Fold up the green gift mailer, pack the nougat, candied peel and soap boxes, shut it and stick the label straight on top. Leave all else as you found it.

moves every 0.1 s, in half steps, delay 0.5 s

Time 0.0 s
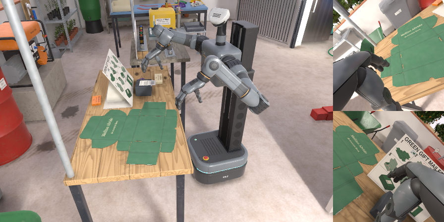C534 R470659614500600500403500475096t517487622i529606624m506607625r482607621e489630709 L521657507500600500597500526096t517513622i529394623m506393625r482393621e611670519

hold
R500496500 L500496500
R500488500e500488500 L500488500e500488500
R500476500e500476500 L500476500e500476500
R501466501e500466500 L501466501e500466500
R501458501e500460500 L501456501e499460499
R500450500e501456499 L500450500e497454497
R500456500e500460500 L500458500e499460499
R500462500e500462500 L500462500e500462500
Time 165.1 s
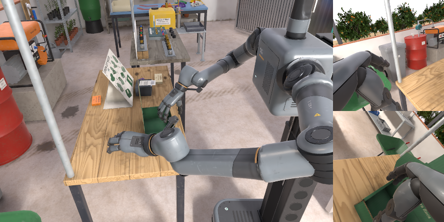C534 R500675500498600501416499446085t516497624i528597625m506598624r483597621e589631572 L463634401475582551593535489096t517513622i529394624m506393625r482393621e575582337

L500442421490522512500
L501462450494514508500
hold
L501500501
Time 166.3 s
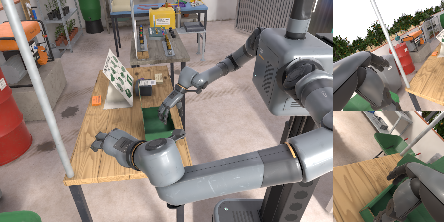C534 R500675499500600500414500448085t516497624i528597625m506598624r483597621e589633571 L465612372477586546579544458096t517513622i529394624m506393625r482393621e580573336

R500500503 B500500454
B500500447
L500498503 B500500442
R501500501 B500500437
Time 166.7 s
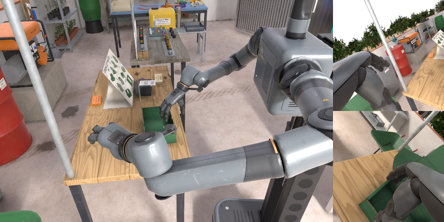C534 R504675507500600500411500454085t516497624i528597625m506598624r483597621e596633573 L458612383480586548576544452096t517513622i529394624m506393625r482393621e571573339

B500500432
B500500427
B500500423
B500500420
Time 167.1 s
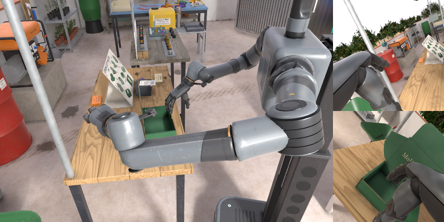C534 R510675522500600500406500466085t516497624i528597625m506598624r483597621e609632575 L450612405487586550569544443096t517513622i529394624m506393625r482393621e558573345

R503500500 L501500501 B500500418
B500500416
B500500415
B500500414
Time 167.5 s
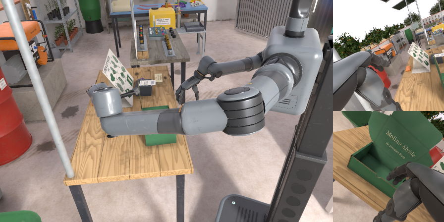C534 R525675543500600499401500487085t516497624i528597625m506598624r483597621e632632574 L442612442497586552556544430096t517513622i529394624m506393625r482393621e536573360

B500500414
B500500415
B500500417
B500500420
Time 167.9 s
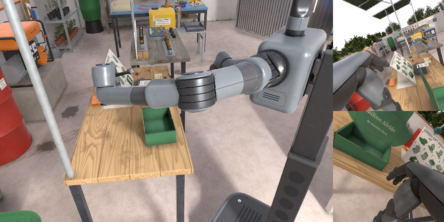C534 R549675563500600499401500511085t516497624i528597625m506598624r483597621e659632568 L443612486510586551537544418096t517513622i529394624m506393625r482393621e514573383

B500500423
B500500426
B500500430
B500500435
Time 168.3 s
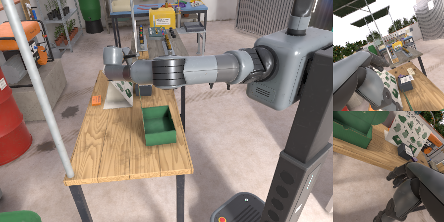C534 R577675578500600499407500536085t516497624i528597625m506598624r483597621e685632554 L455612529522586546515544412096t517513622i529394624m506393625r482393621e498573412

B500500440
L499498499 B500500446
B500500452
R497498500 L497500497 B500500459
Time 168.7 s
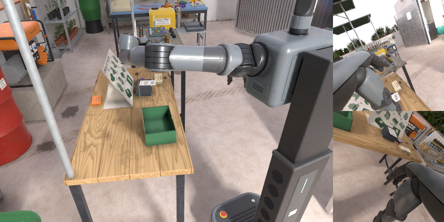C534 R605675584500600499417500556085t516497624i528597625m506598624r483597621e705632537 L474612565532586540495544410096t517513622i529394624m506393625r482393621e490573441

B500500466
B500500473
B500500480
L499500499 B500500487
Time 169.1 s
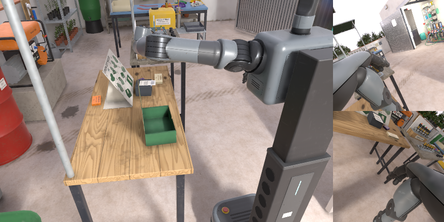C534 R626675585500600499428500570085t516497624i528597625m506598624r483597621e717632520 L495612589539586534479544413096t517513622i529394624m506393625r482393621e489573465

R497500500 L497500497
B503500501
B509500507
B516500513
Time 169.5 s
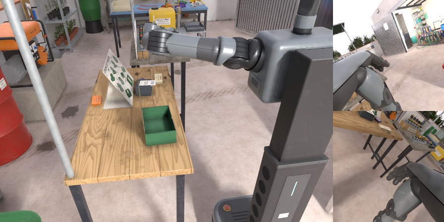C534 R638675584500600499435500576085t516497624i528597625m506598624r483597621e723632509 L508612600542586530471544415096t517513622i529394624m506393625r482393621e490573479

B523500518
B530501523
L498502504 B536501527
B542501531
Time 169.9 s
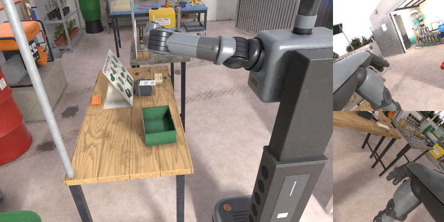C534 R639674585500600500436500577085t516497624i528597625m506598624r483597621e723633509 L509612602542586530470544416096t517513622i529394624m506393625r482393621e490573483

L497500500 B547501533
B552502538
B557502542
B562503545
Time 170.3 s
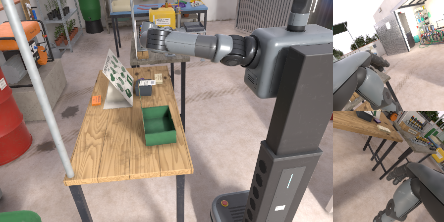C534 R631675596500600500432500573085t516497624i528597625m506598624r483597621e720633521 L500612606540586532474544414096t517513622i529394624m506393625r482393621e488573485

B566503546
B568503549
L497502500 B570503549
R497500500 B572504552
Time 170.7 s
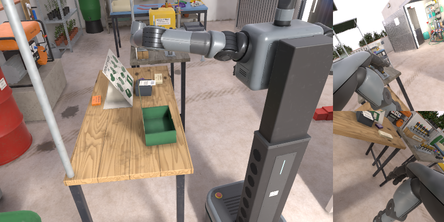C534 R613675617500600500425500566085t516497624i528597625m506598624r483597621e710633551 L482612613537586536484544412096t517513622i529394624m506393625r482393621e483573492

B573504552
B573504551
B573504550
B572504551
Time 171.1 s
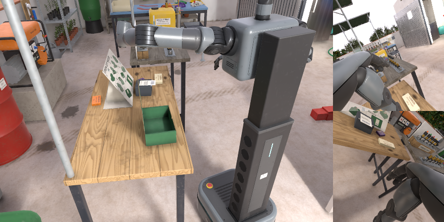C534 R582675646500600499415500553085t516497624i528597625m506598624r483597621e686633601 L453612621530586542498544410096t517513622i529394624m506393625r482393621e473573502

B570503549
B567503547
B564503546
B560503544
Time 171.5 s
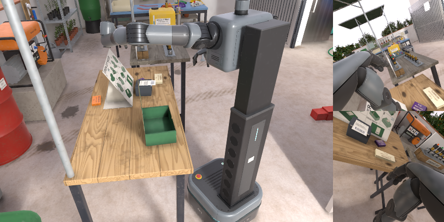C534 R546675669500600499408500538085t516497624i528597625m506598624r483597621e657633641 L423612623523586546513544411096t517513622i529394624m506393625r482393621e463573509

B556503539
R503498497 B552502536
B547502532
L503498500 B541502528
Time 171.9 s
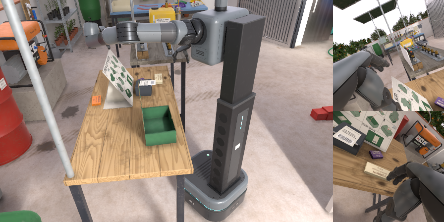C534 R515675684500600499403500526085t516497624i528597625m506598624r483597621e633633666 L399612622517586548524544413096t517513622i529394624m506393625r482393621e455573514

B534501524
B528501518
R504498499 L504496499 B522501514
B515501511
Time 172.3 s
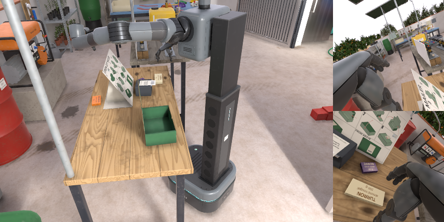C534 R482675694500600499401500513085t516497624i528597625m506598624r483597621e596633695 L375612617511586550535544417096t517513622i529394624m506393625r482393621e443573517

B508501505
L504498499
hold
hold
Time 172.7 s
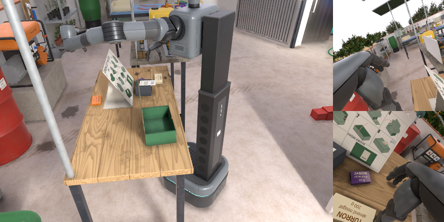C534 R467675697500600499400500507085t516497624i528597625m506598624r483597621e583633704 L365612615508586551540544420096t517513622i529394624m506393625r482393621e439573519

hold
hold
hold
hold
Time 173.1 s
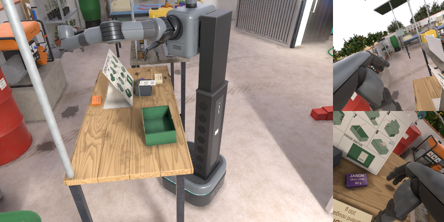C534 R464675698500600499400500506085t516497624i528597625m506598624r483597621e578633707 L362612615507586551541544420096t517513622i529394624m506393625r482393621e437573520

hold
hold
hold
Lt500501500i500498500
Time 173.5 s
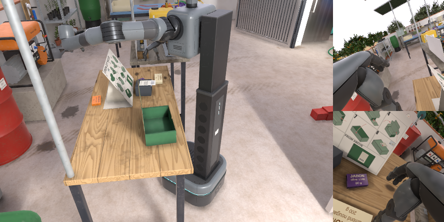C534 R464675698500600499400500506085t516497624i528597625m506598624r483597621e578633707 L362612615507586551541544420096t517513622i529394624m506393625r482393621e437573519

Lt500507497i501492496m500496497r500498499
Lt500515493i502484491m500488493r499491496
Lt500520487i502479485m500482488r498484490
Lt500516488m500482487r498483488
Li501490490m500488490r499489491
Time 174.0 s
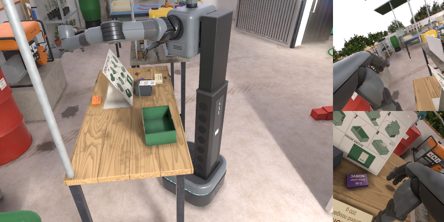C534 R464675698500600499400500506085t516497624i528597625m506598624r483597621e577633707 L363612614507586551541544420096t517513622i529394624m506393625r482393621e437573519

Lt500504496r499493494
Lr499495495
Li500499499m500499499
L499524496500504500500t501495503i499506505m500505504r501505504
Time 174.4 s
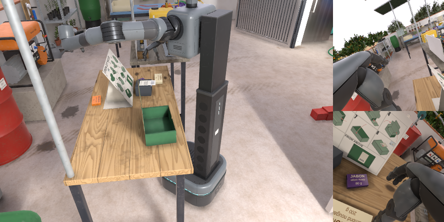C534 R464675698500600499400500506085t516497624i528597625m506598624r483597621e577633707 L362612614507586551541544420096t516531612i531377614m506378615r481381614e437573519

L495568491499510501500r500504504
L489604488497514503500t500495504i499506505m500505504r500504504
L486612485497516503500t500498503i500502501m500500501r500503503
L488612484497516503500t499491506i500506503m500502501
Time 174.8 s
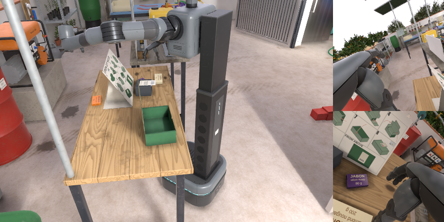C534 R464675698500600499400500506085t516497624i528597625m506598624r483597621e577633707 L362612614507586551541544420096t516536607i532370607m506369608r480371606e437573519

L491610487497516506500t500499502i500501501m500502502
R515520489500496500500 L492610488497516506500t500495503i500503502m500502501
R535554470500490500500 L492610486496514504500t500504498i500498499m500501501
R551580455500486500500 L496610487493512504500t500503499
